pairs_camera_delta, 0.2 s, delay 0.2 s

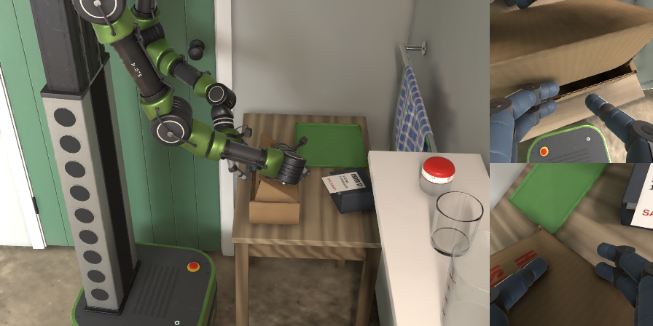R 152 4 2022, 33 18 93, 64 68 -36, 54, tips 0 -36 145, 12 36 147, -12 34 146. L 8 25 1992, 49 82 29, -44 52 -74, 29, tips 0 24 145, 12 -22 146, -12 -23 147. Base. Camera 1357, 0 -79 -61

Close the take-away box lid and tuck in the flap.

R: position x=-8 y=+8 z=+7 rotation rx=-1.0 ry=+7.9 rz=-10.1 thumb thumb_x=+0 thumb_y=-1 thumb_z=+1 index index_x=+0 index_y=+0 index_z=-1 middle middle_x=+0 middle_y=-2 middle_z=+0 | L: position x=-9 y=+14 z=+10 rotation rx=+0.1 ry=-2.8 rz=+3.4 grip=+1 thumb thumb_x=+0 thumb_y=+0 thumb_z=+0 index index_x=+0 index_y=-3 index_z=+2 middle middle_x=+0 middle_y=-1 middle_z=+0 | base forward=+0 left=+0 turn_left=+0.0
